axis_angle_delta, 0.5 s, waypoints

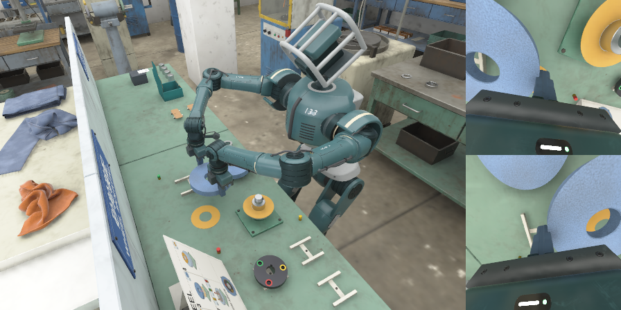R 492 -175 109, 0 -2 -100, -8 100 -2, 0. L 478 17 106, 1 2 -100, -10 100 2, 0. Base. Camera 734 731 912, -31 -71 -63, -89 45 -6

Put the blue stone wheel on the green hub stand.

right position: -5.5 10.7 4.2; rotation: 0.97 -0.22 0.11 1.2; gripper: 0.0
left position: -5.5 8.9 4.2; rotation: -0.84 0.11 -0.53 1.3; gripper: 0.0
